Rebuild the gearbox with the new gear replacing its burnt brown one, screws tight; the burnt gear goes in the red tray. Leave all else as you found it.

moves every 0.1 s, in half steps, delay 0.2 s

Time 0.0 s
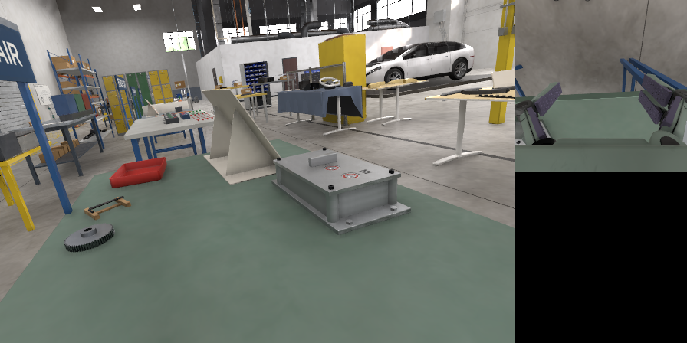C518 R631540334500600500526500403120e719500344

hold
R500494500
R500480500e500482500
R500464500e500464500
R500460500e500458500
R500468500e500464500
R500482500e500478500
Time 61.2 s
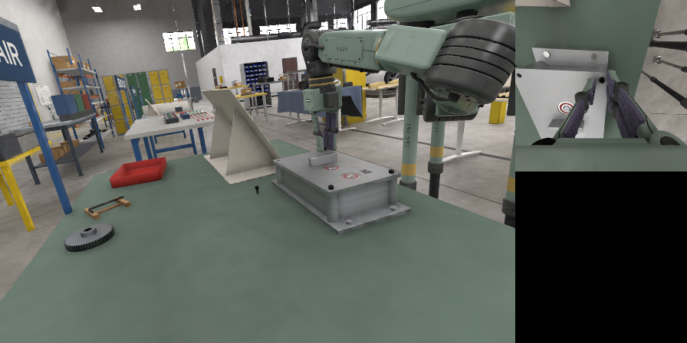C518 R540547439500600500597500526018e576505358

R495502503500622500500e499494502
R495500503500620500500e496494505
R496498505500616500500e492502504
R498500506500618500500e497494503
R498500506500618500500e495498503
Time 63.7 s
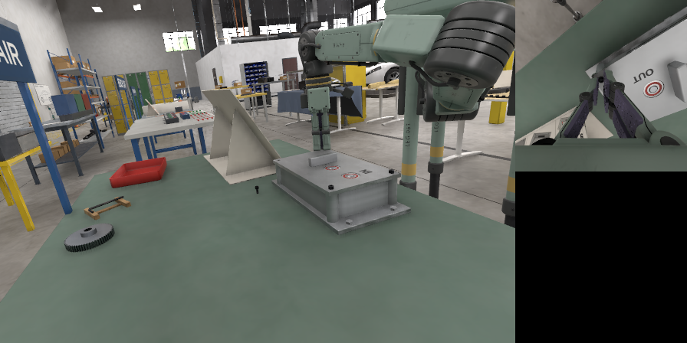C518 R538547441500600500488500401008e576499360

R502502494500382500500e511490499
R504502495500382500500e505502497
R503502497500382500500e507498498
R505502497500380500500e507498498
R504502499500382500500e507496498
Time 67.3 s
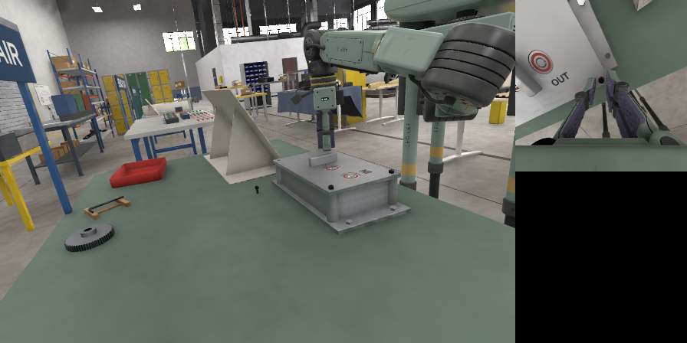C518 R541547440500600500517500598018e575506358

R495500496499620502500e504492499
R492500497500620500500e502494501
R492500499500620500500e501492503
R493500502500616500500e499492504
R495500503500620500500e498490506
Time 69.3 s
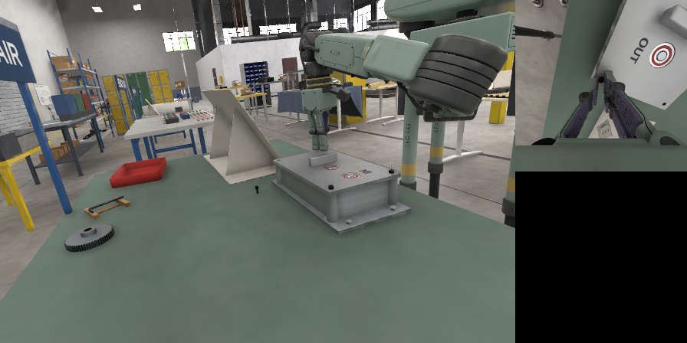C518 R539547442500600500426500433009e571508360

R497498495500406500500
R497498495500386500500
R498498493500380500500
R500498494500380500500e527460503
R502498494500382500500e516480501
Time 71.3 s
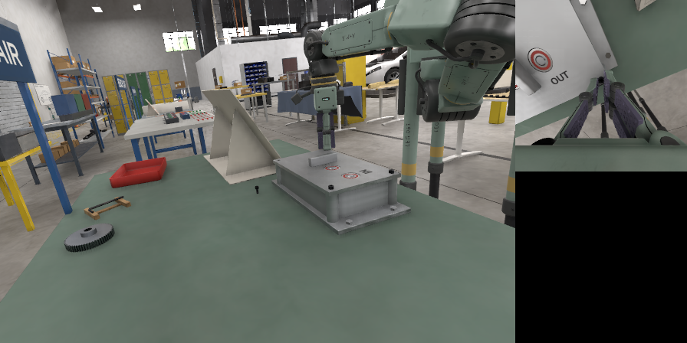C518 R542547440500600500505500600008e582492360

R494500504500382500500e489508501
R494500504500382500500e487512500
R493500502500382500510e499492504
R496500501500422500500
R498500499499468502500
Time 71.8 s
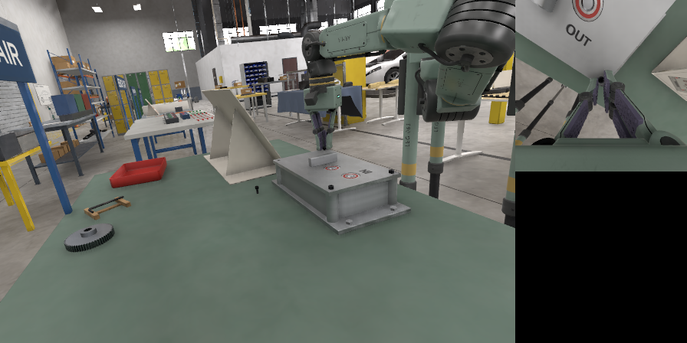C518 R541547442500600500412500548008e580493361

hold
hold
hold
R503500499500550500500
R505500497500600500500e470564488
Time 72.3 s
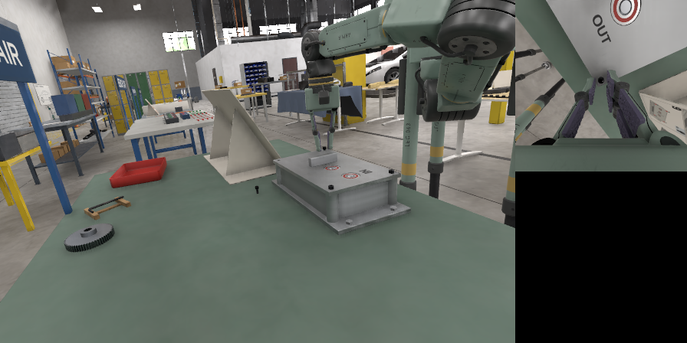C518 R540547442500600500401500515018e581489361

R505500497501618498500
R504502495500618500500
R504500495500618500500e489532496
R502500494498616499500e501504498
R500500494497620501500e501506496
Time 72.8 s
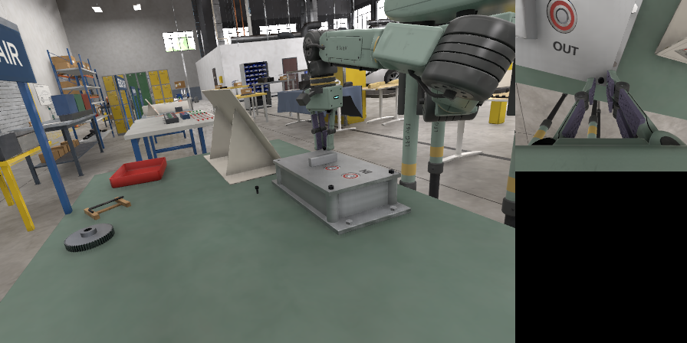C518 R541547441500600501453499588018e575504359

R498500493500618500500e501508498
R498500493500620500500e503504499
R497500495500618500500e501506498
R495500496500620500500e503500499
R495500496500620500500e504494499
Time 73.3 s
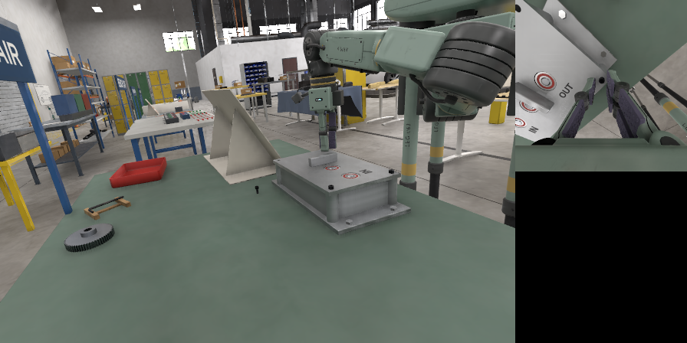C518 R541547439500600500549500587018e575506358

R494500498500618500500e506488500
R494500500500618500500e504486501
R493500502500616500500e501488503
R493500502500618500500e502490501
R494500504500618500500e497494503
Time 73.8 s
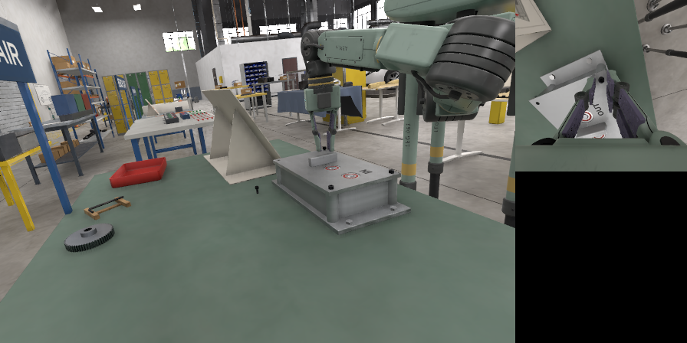C518 R539547439500600500598500481018e576504358

R496500505500618500500e492502504
R498500506500618500500e492502504
R498500506500616500500e492500504
R500500506500618500500e492500504
R500500506500620500500e495500503
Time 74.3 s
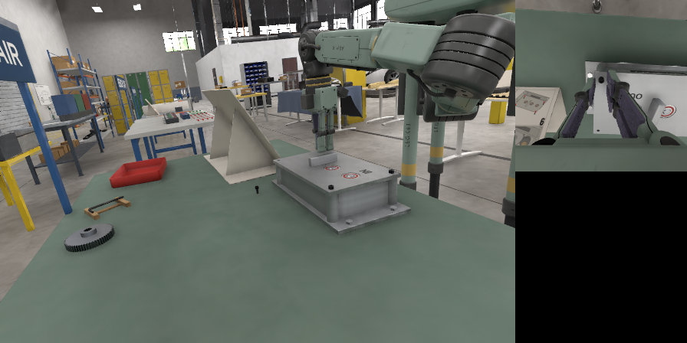C518 R538547440500600500526500403018e575503359

R503500505500618500500e494508500
R504500506500608500481
R503500503500570500500
R500500500500524500500
R500500500
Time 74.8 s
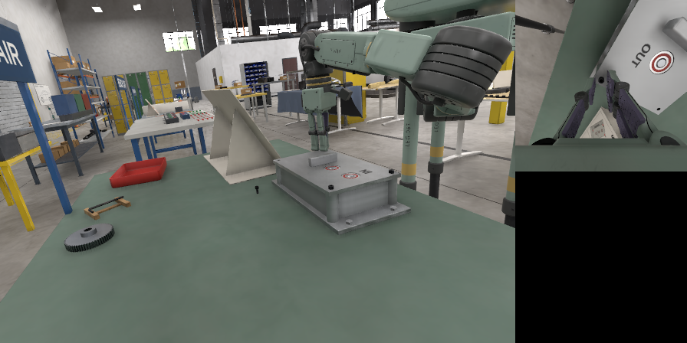C518 R539547441500600500434500425018e572506360

hold
hold
hold
hold
R500500500500492500500
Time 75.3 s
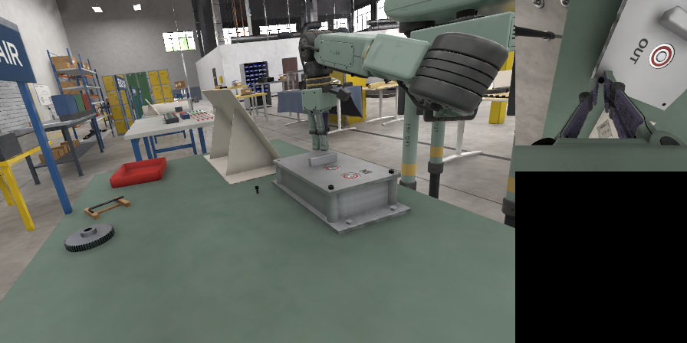C518 R539547442500600500426500433008e571508360

R498500499500450500500
R497500497500406500500e530448498
R497500495500384500500
R498500493500380500500
R500500494500382500500e525464502
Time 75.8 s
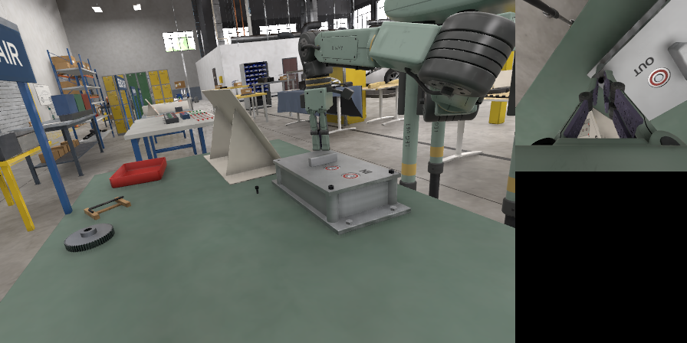C518 R538547441500600500455500411008e574502360

R500500494500382500500e513486500
R502500494500384500500e509494499
R502500494500384500500e505502497
R503500497500382500500e509494499
R505500497500380500500e508492501
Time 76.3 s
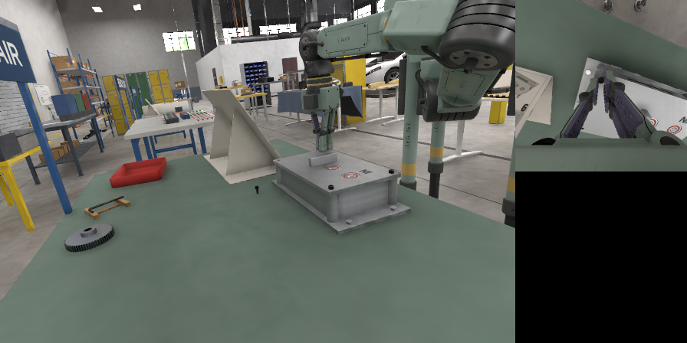C518 R539547439500600500570500428008e581494360

R504500499500380500500e504498499
R504500499500384500500e504496499
R506500502500380500500e506492502
R506500502500382500500e502498501
R503500503501384498500e499496502
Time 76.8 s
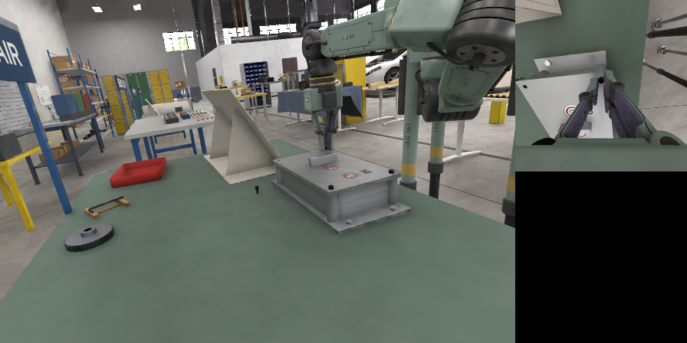C518 R540547439500600500595500532008e583492359

R503500505501384498500e499494502
R503500505500388500500e497500501
R501500504500386500500e494506500
R500500506500384500500e491506501
R498500506500384500500e496496505
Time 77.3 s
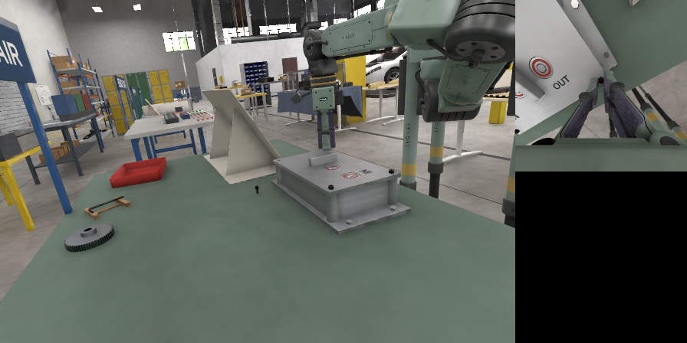C518 R541547440500600500516500599008e583491360

R496500505500380500500e494496504
R496500505500382500500e491504503
R496500505500384500500e487512502
R495500503500384500500e498492506
R496498501500420500500
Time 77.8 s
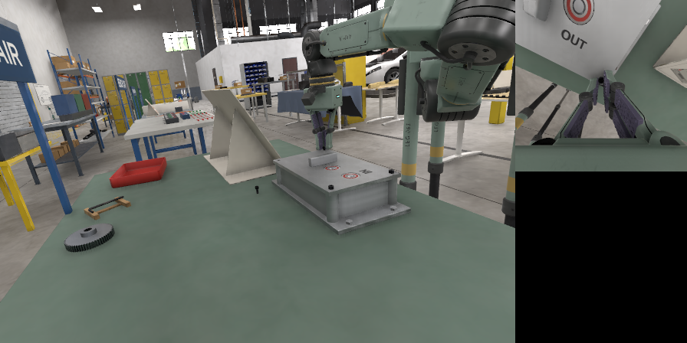C518 R541547442500600500425500567008e581492360

R497496501500468500500
R500494500500494500500
R500494500
R500494500
hold
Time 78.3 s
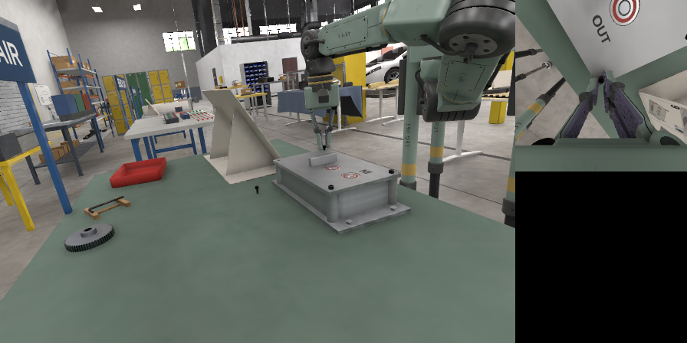C518 R540546442500600500401500515008e581489362

hold
R498482506500524500500
R497466516500552500500e470516509
R491470533500578500500e443528519
R484486547500594500500e427534530
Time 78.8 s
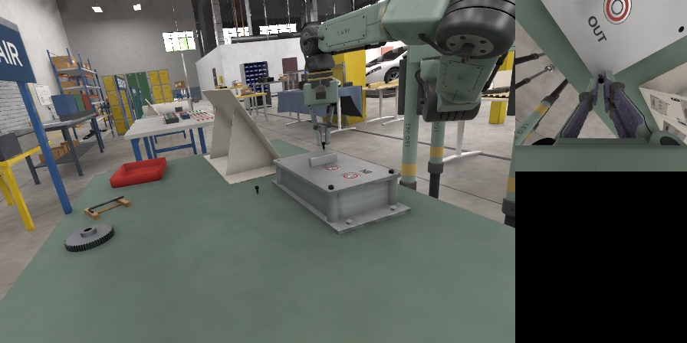C518 R540543443500600500404500527008e581489362

R481498551500600500500e422538537
R483506549500604500500e426542538
R485520544499602502500e440538533
R487534538499602502500e459524526
R490544528500602500500e473522516
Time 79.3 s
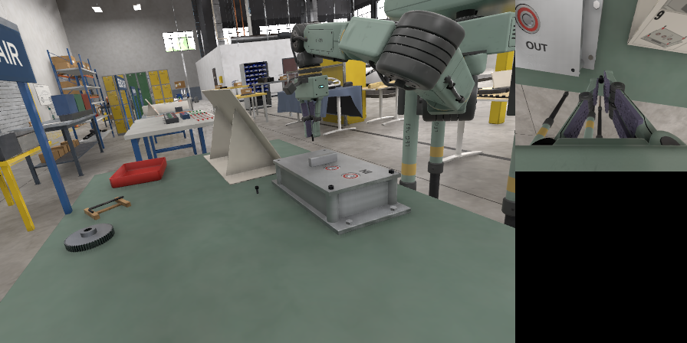C518 R536541455500600500462500592008e562498370

R494550519502602501500e485520508
R496554513502604501500e485536501
R497554508502598501500
R499552504500578500500
R500544500500550500500
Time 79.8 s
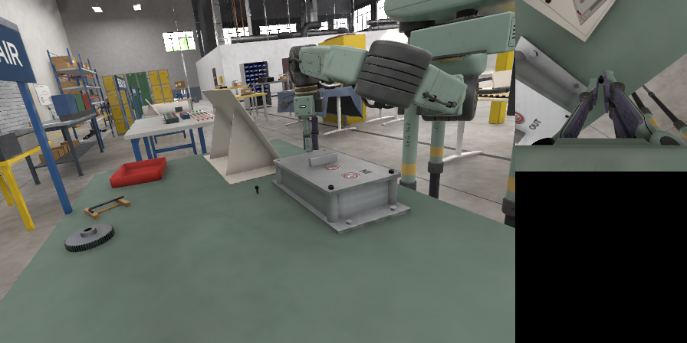C518 R534554461500600500555500584008e554506374

R502528501500526500500
R500514500500508500510
hold
hold
hold
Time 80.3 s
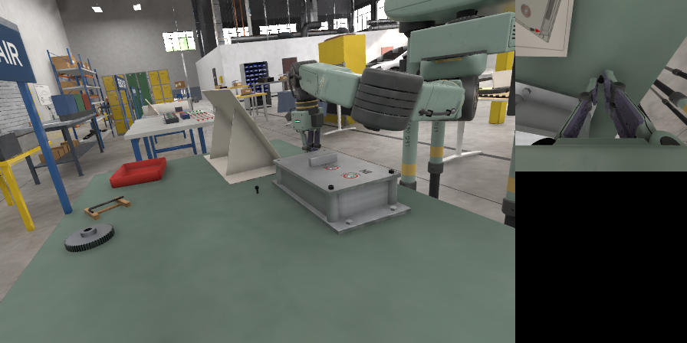C518 R534563462500600500579500561010e552515374

hold
hold
R501470498500502500500e508474496
R503436492500508500500e518440496
R508416477500520500500e532434487
R513414462500534500500e547440474
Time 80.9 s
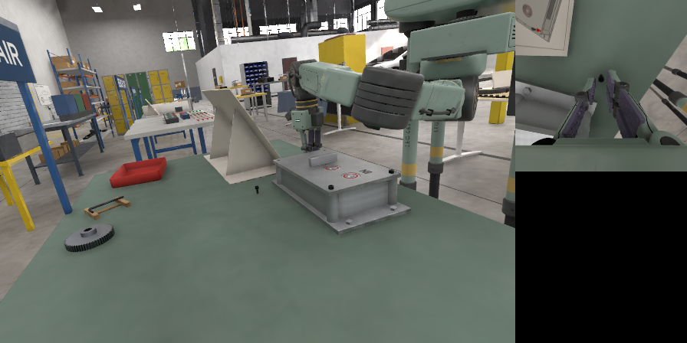C518 R534560461500600500579500561018e553513374

R517426444500552500500e554464463
R521446431500566500500e564484454
R524460417500578500500e582488445
R527470406498586499500e595490443
R532480399498592499500e584528444
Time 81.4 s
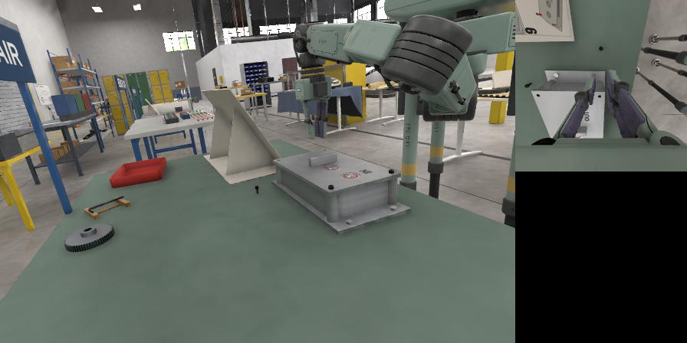C518 R537540450500600501596500527018e566500366

R534488393498594499500e584548446
R532496393498592499500e577560454
R532500393498594499500e585556459
R533502391498592499500e602538467
R534502387498588499500e618518476
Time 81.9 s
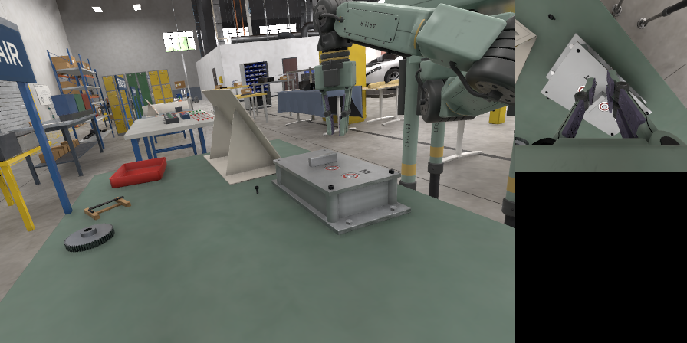C518 R546534422499600500584501445018e590508351

R534502391498580499500e618506487
R531504394498574499500e611504495
R526516412498562499500e594502502
R520536435498548499500e578504505
R511542461498532499500e553504505
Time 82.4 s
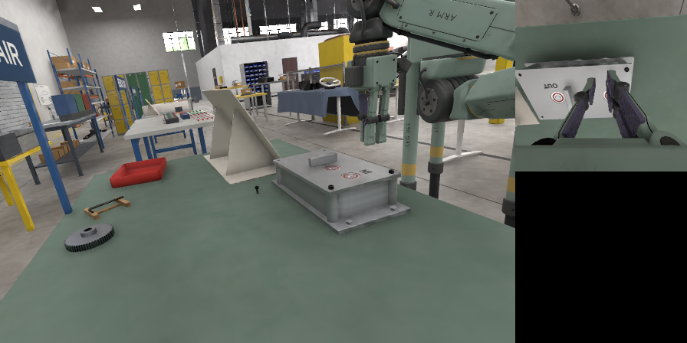C518 R555535393500600501519501402018e620515345

R503536484498516499500e532496505
R501524496e518492504
R500512500e511488504
Re509486503
R500502500
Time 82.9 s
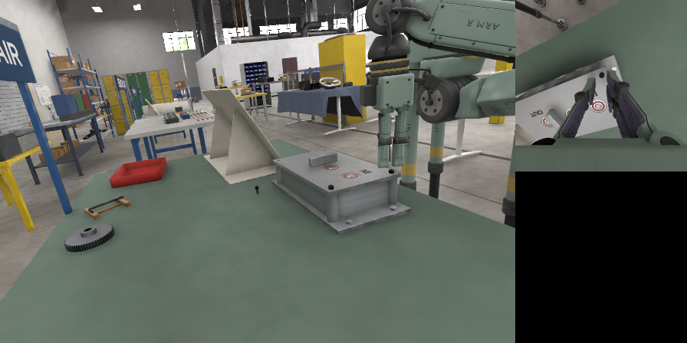C518 R558543383500600500493500400018e633515346

hold
hold
hold
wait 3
R501508498e508496503
R501516498e513490504
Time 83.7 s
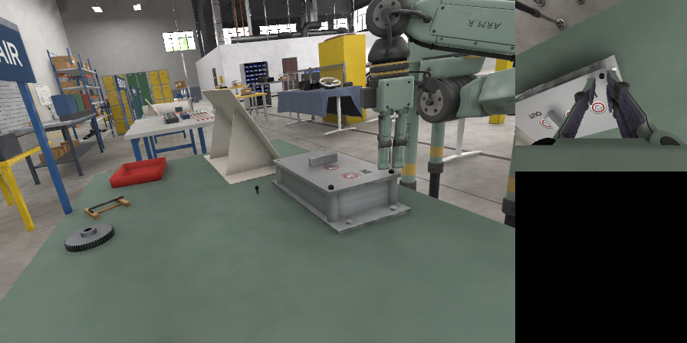C518 R558544383500600500493500400018e635513347

R500516500e515486505
R500510500500500500481e511482506
R502504501
hold
R500502500
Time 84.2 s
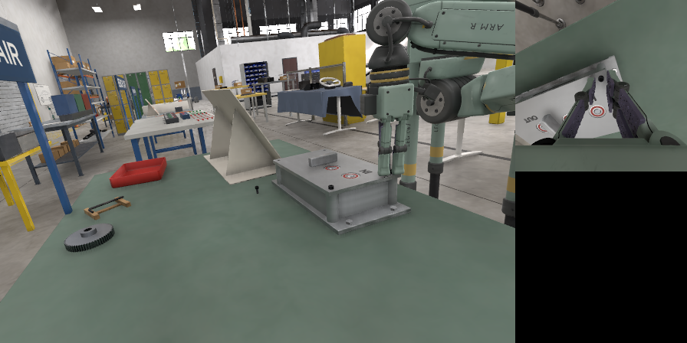C518 R558547383500600500494500400017e637510348

hold
hold
R500500500500492500500
R499500497500452500500
R499500496500406500500
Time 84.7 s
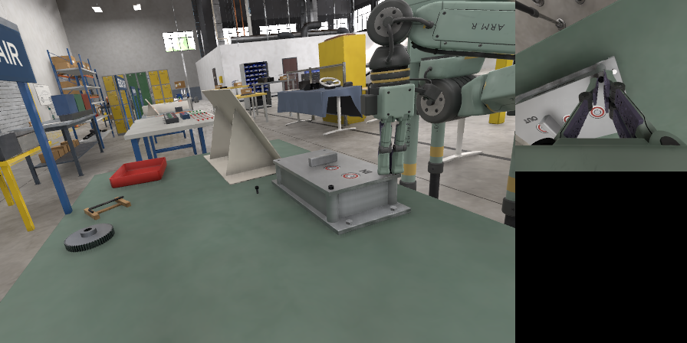C518 R558547383500600500494500400009e638510348

R502500494500384500500e528440524
R504500495500382500500
R506500496500380500500
R505500497500384500500e517466518
R507500498500384500500e508488509
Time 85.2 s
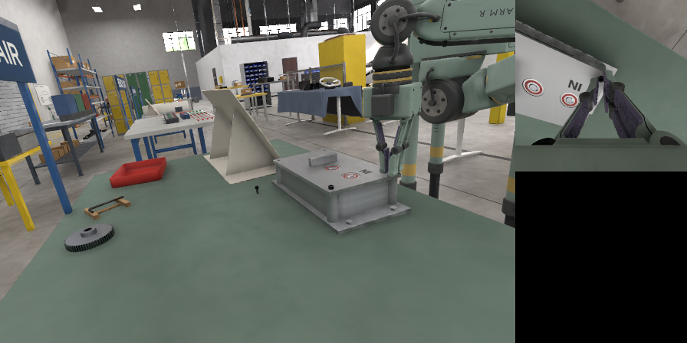C518 R558547382500600500577500436008e643498353

R506500500500380500500e509494505
R506500502500382500500e506500502
R506500502500382500500e504504499
R505500504500382500500e506490506
R503500505500380500500e504490506
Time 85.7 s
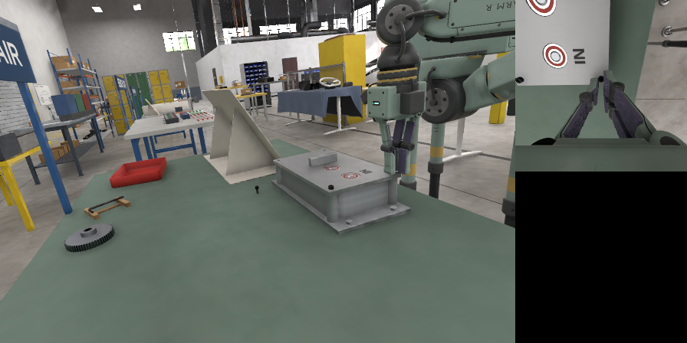C518 R560547381500600500592500540008e646493356

R503500505500380500500e503494503
R500500506502382501500e503492505
R500500506502384501500e501496503
R498500506500386500500e497508495
R496500505500388500500e497502497
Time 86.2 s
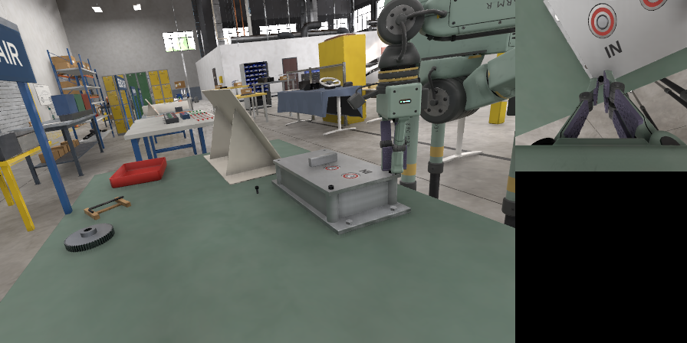C518 R561547383500600500503500600008e648491357

R496500505500390500500e496498499
R495500503500384500500e494500498
R495502503500384500500e493504496
R494502500500382500500e491504495
R494502500500380500500e491506495
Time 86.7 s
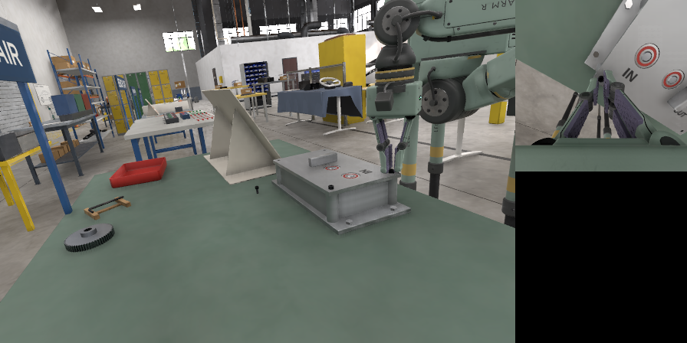C518 R560547384500600500414500551008e646491357

R494502498500382500500e494500498
R494502498500382500510e493504496
R497502497500418500500e495506496
R499500497
hold
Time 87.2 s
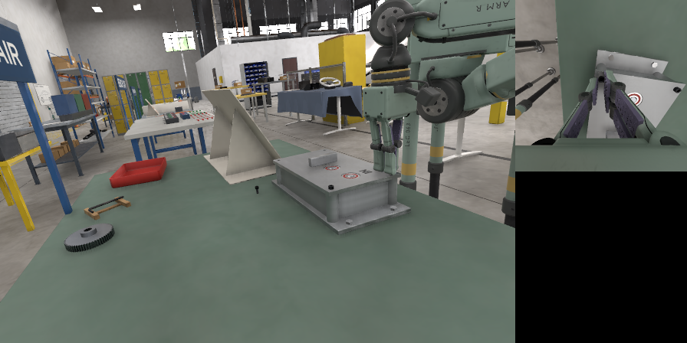C518 R559547384500600500415500448012e644492356

R500500500500500500500
R500500500
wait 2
R502500501500550500500
R506500502500600500500
R506500502500616500500e484568471
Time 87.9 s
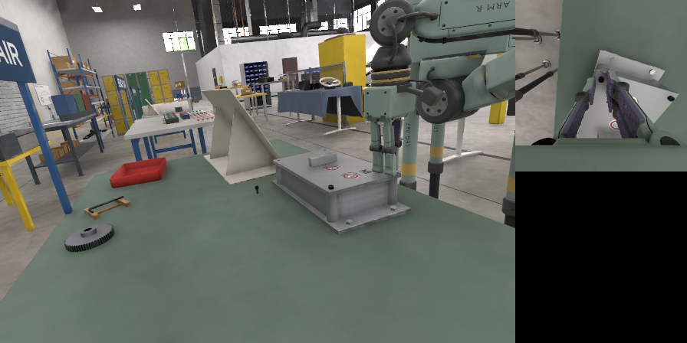C518 R559547384500600500415500447018e644492355

R506500500500618500500e489548482
R507500498500618500500e498524493
R506500496500620500500e504506499
R504500495500618500500e504506499
R504500495500616500500e506500502
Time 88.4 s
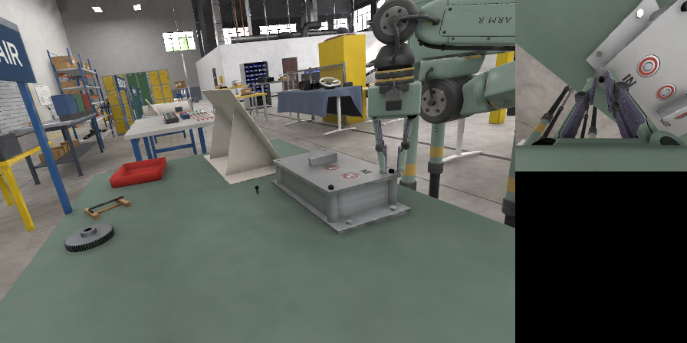C518 R560547384500600501415500552018e642505350

R502500494499618502500e505496504
R502500494499618502500e505494504
R500502494500618500500e504498501
R498500493498618499500e499494502
R496500494500616500500e497494501
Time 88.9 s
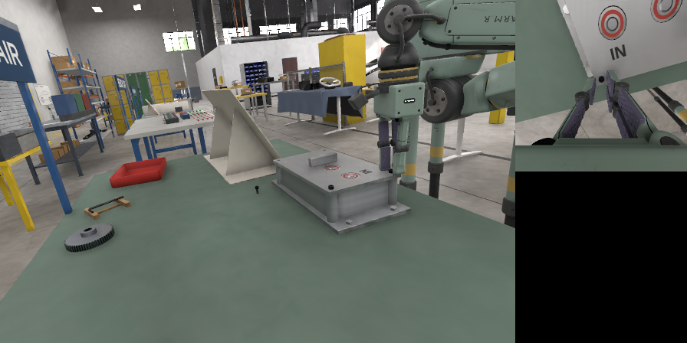C518 R561547383500600500510500600018e644505351

R495500496500618500500e499490502
R495500496500618500500e497494501
R494500498500618500500e494502498
R494500500500618500500e496494501
R494500500500618500500e497490501
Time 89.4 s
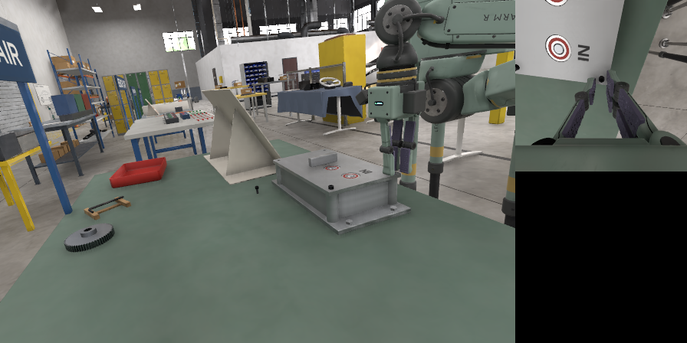C518 R560547381500600500594500535018e643503351

R495500503500620500500e493504496
R494500504500618500500e493504496
R494500504500618500500e496498499
R496500505500618500500e494502498
R498500506500620500500
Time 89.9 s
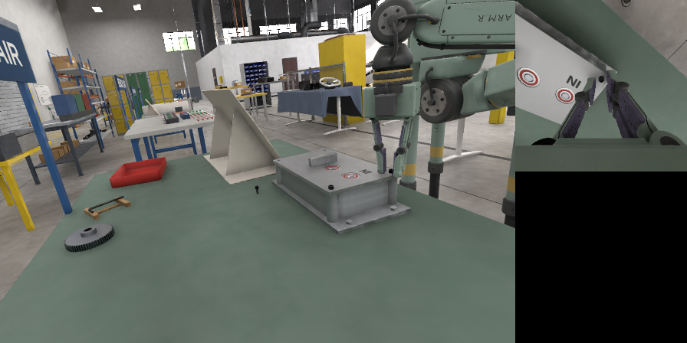C518 R558547382500600500579500439018e641503351

R500500506500610500482e480546483
R499500504500568500500
hold
R500500500500504500500
hold
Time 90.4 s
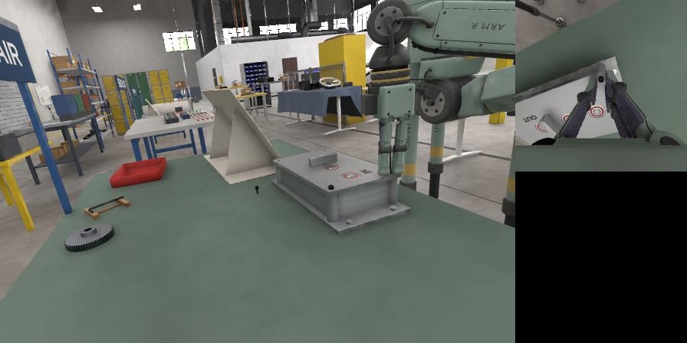C518 R558547383500600500494500400009e638510348

hold
R500500500500490500500
R501500498500450500500
R502500494500406500500
R502500494500386500500e526440523
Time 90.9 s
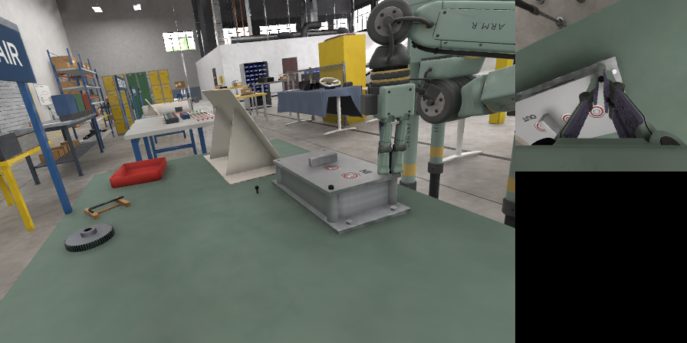C518 R558547383500600500501500400008e638510348

R504500495500382500500
R506500496500380500500
R506500496500380500500e516464520
R505502497500382500500e508486509
R506502500501384498500e506490506
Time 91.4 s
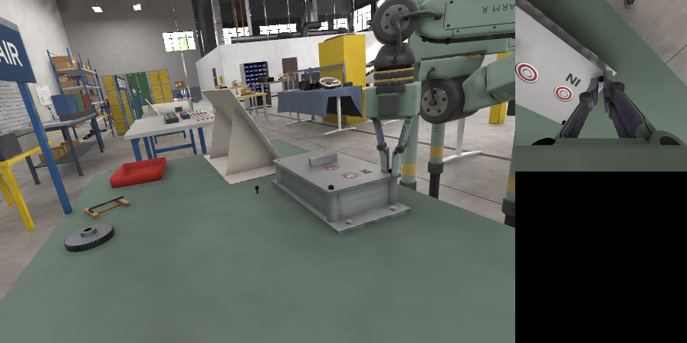C518 R559547381500600500589500454008e644495354

R506502502501384498500e504500501
R506502502500382500500e503506499
R505502504500382500500e506492506
R505502504500384500500e504492506
R503502505500382500500e503496503
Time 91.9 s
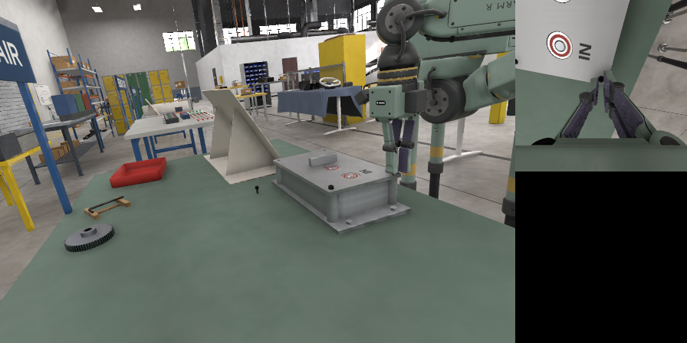C518 R560547382500600500580500560008e647493356

R503502505500380500500e503490505
R500502506500386500500e499496502
R498502506500384500500e497508495
R498502506500386500500e496502499
R496502505500388500500e498496499
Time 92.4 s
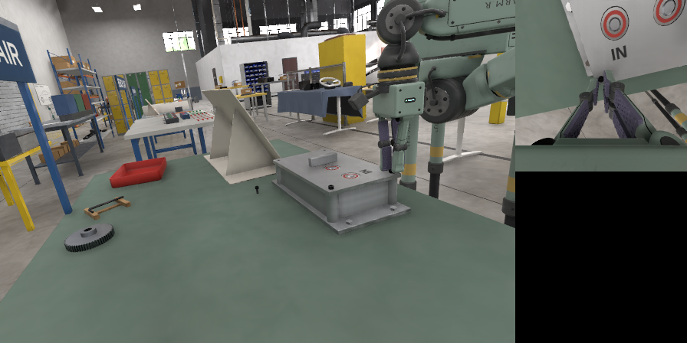C518 R561547383500600500493500600008e648491357

R495502503500386500500e496504494
R495502503500384500500e492512491
R493502502500380500500e494508494
R494502500500384500500e495502496
R494502498500382500500e496498499
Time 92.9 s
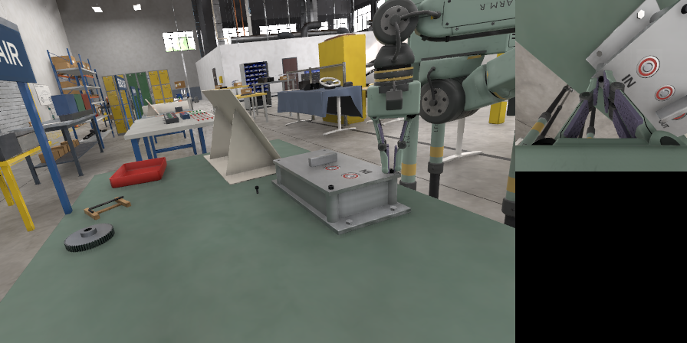C518 R560547384500600500408500539008e646492356

R494502498500384500510e495504496
R497502497500422500500e497506497
R499502497500470500500
R500500500499494502500
hold
